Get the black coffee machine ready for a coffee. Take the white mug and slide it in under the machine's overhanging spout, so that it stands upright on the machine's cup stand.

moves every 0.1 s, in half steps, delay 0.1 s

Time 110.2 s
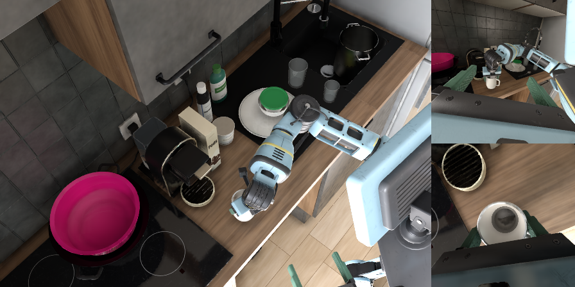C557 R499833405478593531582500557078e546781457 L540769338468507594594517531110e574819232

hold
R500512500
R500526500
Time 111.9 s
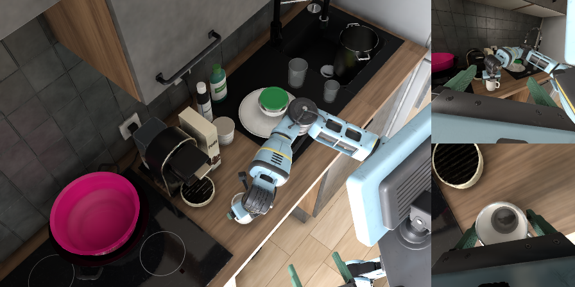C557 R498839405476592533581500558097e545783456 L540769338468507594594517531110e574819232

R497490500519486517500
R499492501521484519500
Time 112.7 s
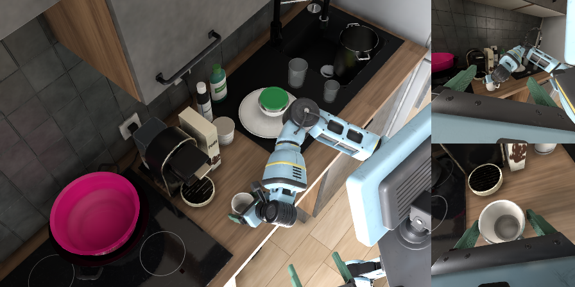C557 R497835406443566548565502576097e545778452 L540769338468507594594517531110e574819233

R499496499518484525500
R500496497518484525500
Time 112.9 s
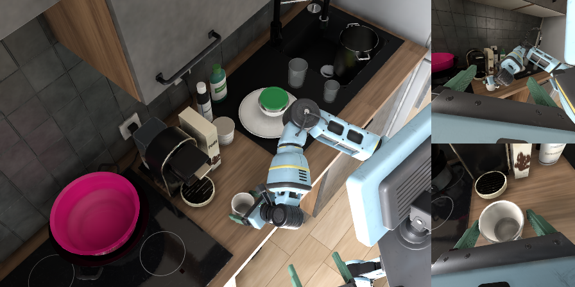C557 R497834405432555548559502581097e545777451 L540769338468507594594517531110e574819233

R500494497518484525500
R499494499517484523500
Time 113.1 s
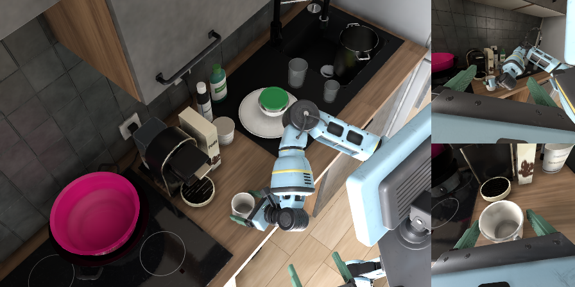C557 R497834405426548547555501584097e544777450 L540769338468507594594517531110e574819233

R500496500514486521500
R501498499509490517500
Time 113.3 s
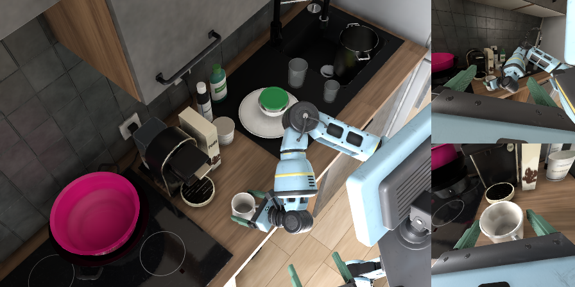C557 R497833405420539546550501587097e544777449 L540769338468507594594517531110e574819233

R501498499506494511500
R500498500503496506500
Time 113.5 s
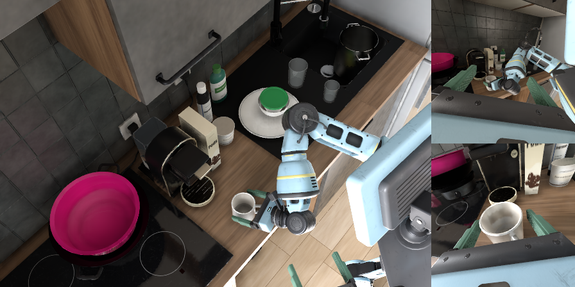C557 R497833405416533544546501589097e544777448 L540769338468507594594517531110e574819233

hold
hold
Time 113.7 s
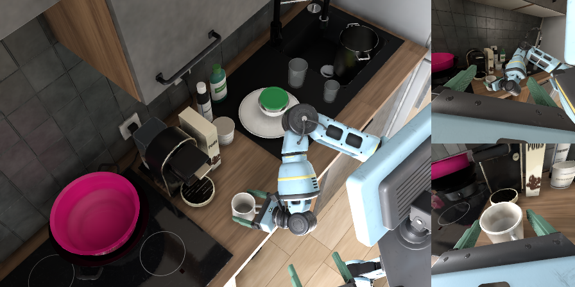C557 R497833405415531543545500589097e544777448 L540769338468507594594517531110e574819233

R500500500500500500460
R499500499500500500460
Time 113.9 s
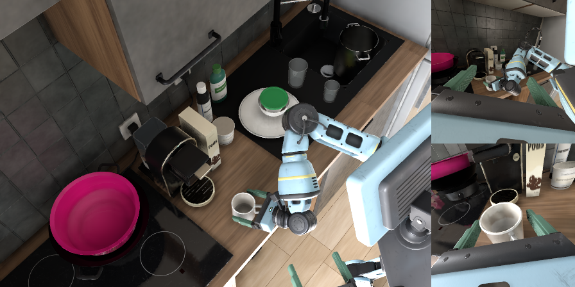C557 R497833405415531543545500589097e544777448 L540769338468507594594517531110e574819233

R500500500500500500460
R500502500500500500460
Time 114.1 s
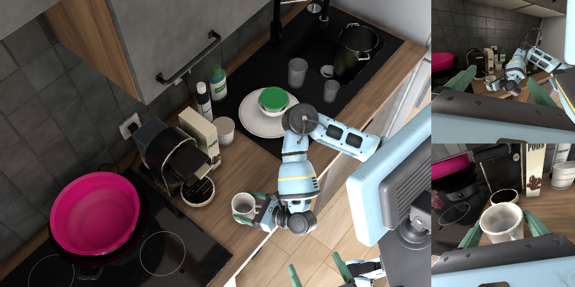C557 R497833405415531543545500589077e544777448 L540769338468507594594517531110e574819233

R500502500500500500490
R500502500500502500490
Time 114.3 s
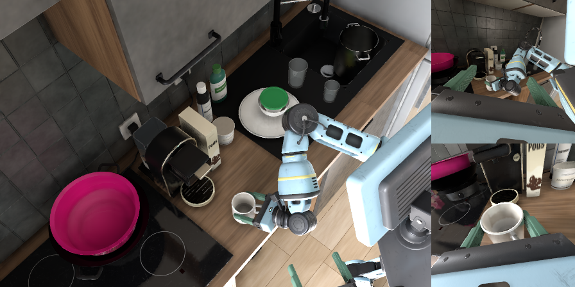C557 R497833405415531543545500589077e544777448 L540769338468507594594517531110e574819233

R500502500500502500490
R500502500500500500500
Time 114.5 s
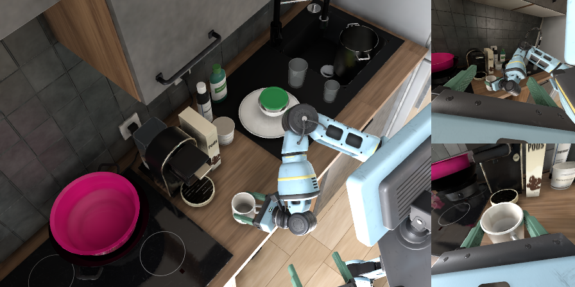C557 R497833405415531544546500589077e544777448 L540769338468507594594517531110e574819233

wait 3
R486482506e509482508
R471464514e516474518
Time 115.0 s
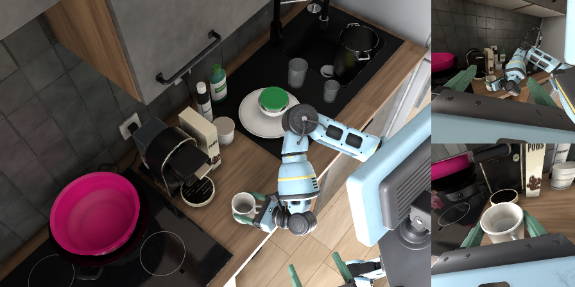C557 R497833405415531543546500589077e544776449 L540769338468507594594517531110e574819233

R453450525e523472529
R441450530
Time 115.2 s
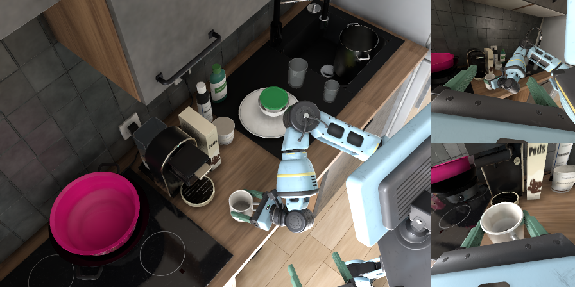C557 R493828407415531544546500589077e547773452 L540769338468507594594517531110e574819233

R428462538
R420482541
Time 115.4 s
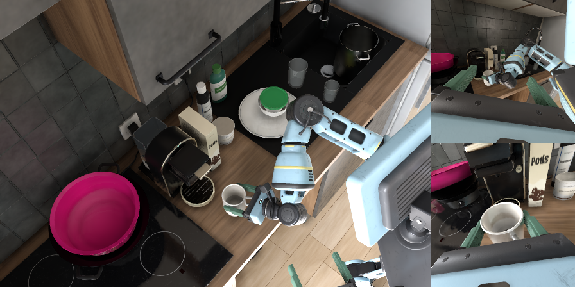C557 R485823411416531544546500589077e549772455 L540769338468507594594517531110e574819233

R419496542e504510517
R420502541e500508508
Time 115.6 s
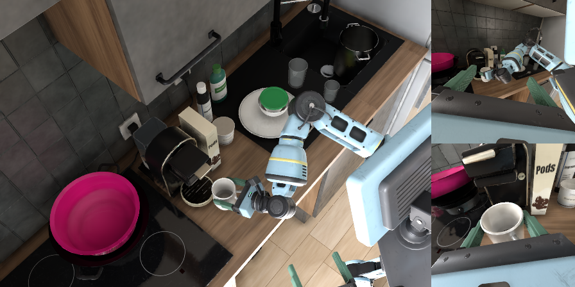C557 R477822415416531544546500589077e549773457 L540769338468507594594517531110e574819233

R430502536
R439504531
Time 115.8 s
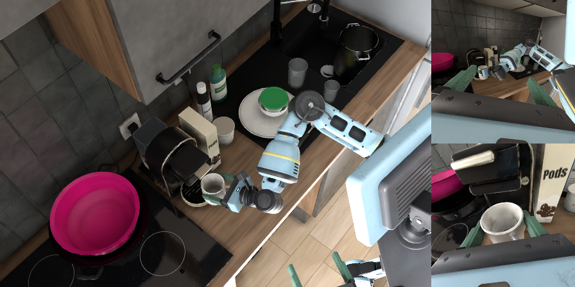C557 R468822420416531544546500589077e549774458 L540769338468507594594517531110e574819233

R446504527
R453506525
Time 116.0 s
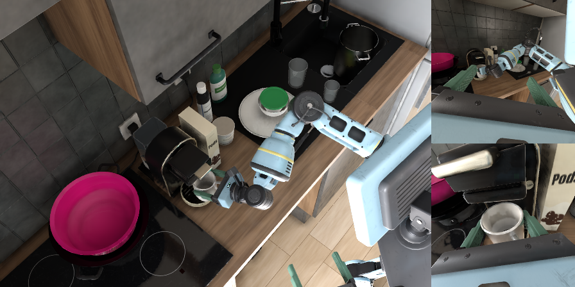C557 R462823423416531544546500589077e548776458 L540769338468507594594517531110e574819233

R470514516
R486518506
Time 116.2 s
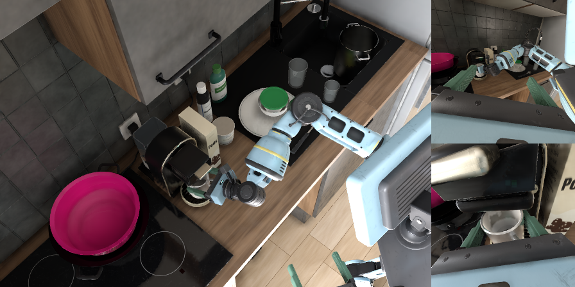C557 R457824426416531544546500589077e548778458 L540769338468507594594517531110e574819232

R497512500
R500506500
